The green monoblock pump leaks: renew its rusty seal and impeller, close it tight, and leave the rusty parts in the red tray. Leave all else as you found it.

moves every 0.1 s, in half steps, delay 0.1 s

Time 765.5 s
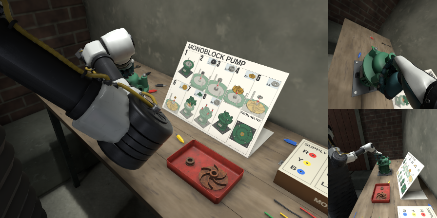C535 R461603432500600508489492599002t518534606i519558608m506544570r490540562l479540556e483568327

R496498499500614508500t500507497i501489495m500500497l500500498
R496500499500618508500m500500497r500501497l500500498
R496500499498618508500
R496500499498616510500m500501497r500501498l500501498
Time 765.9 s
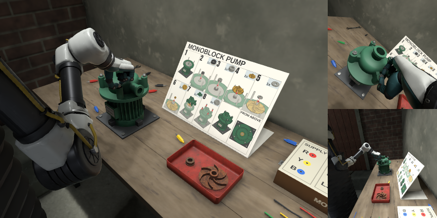C535 R461603431500600510565493576002t518534606i518557608m506544566r490540559l479540553e449587334

R496500499498596508500
R496500501499572504500
R496500501500540502500i502491494r499501499l500501499
hold
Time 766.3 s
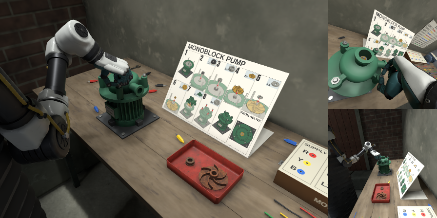C535 R461603431500600509599498517002t518534606i518557609m506545563r490541557l478541551e432587349

hold
R498498500500500500500
hold
hold
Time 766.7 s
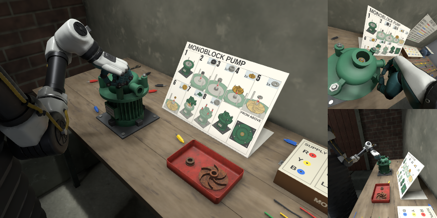C535 R461603431500600509599499511002t518534606i518557608m506545563r490542556l478542551e432587350

hold
hold
Rt500506497r500501500
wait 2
R498498500500496500500
R498498501499476498500t500503499i501495498
R498500501499450496500t500499500i500501500
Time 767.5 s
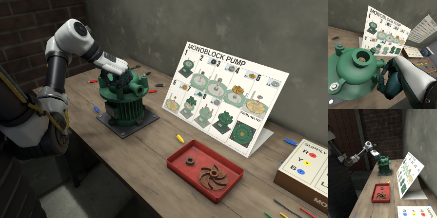C535 R461603431500600509599499514002t518534606i518557608m506545563r490543556l478542551e432587350

R500502502500418494500t500497500i500502500
R501502502500394490500t500495500i499505500
R500498502500382490500t500495501i499505500
R498496501500380490500
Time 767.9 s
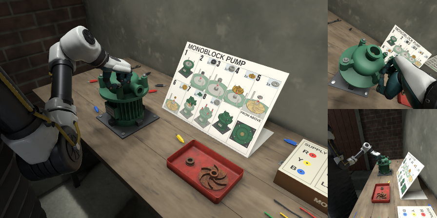C535 R461603432500600508572494569008t518530606i518561609m506545563r490543556l478542551e442588338

R498494501500384490500t500501500i500503500m500499503r500499502l500499502
R496494501500390492500t500504499i501495499m500499511r500498510l501497508
R494496500500398494500t500505499l501497509
R493496502500406494500t500505500i501494499l501499506
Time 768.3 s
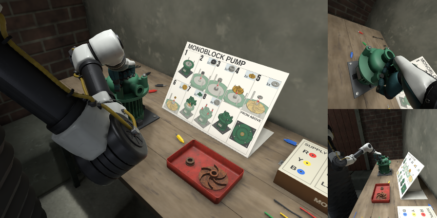C535 R461603432501600508497492600006t518531606i518561608m507543570r490541562l478539556e476574327

R493496502501412494500i500500499r500500502
R496496501501424496500t500501501i500500499
R498496501500444498500t500500498i500496498r500500499l500500499
R498496501500492502500t500504497i501492497m500500497r500500497l500500497
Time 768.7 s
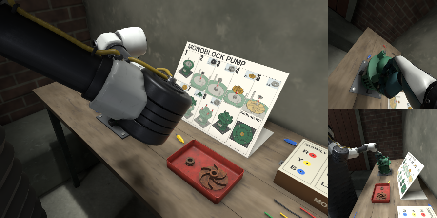C535 R461603432501600509441493581003t518534607i518560607m506544574r490540566l479539560e494555331

R498496501499540504500t501507496i502491496l501500497
R499498498500570506500m500500497r500500497
R499498498502584507500t501508497i502491496m500500497r500500497l501501498
R497498497500590506500m500500497l501500498
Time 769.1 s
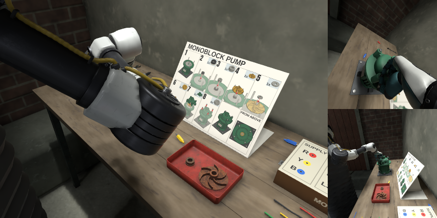C535 R461603432500600509469492595002t518534606i519558608m507544570r490540563l479539557e492559329

R497498497500600508500i501490495m500500497r500500497l500500498
R499500498500608508500m500500497l500500498
R497500497500614508500m500500497r500501497l500500498
R497500497500618508500
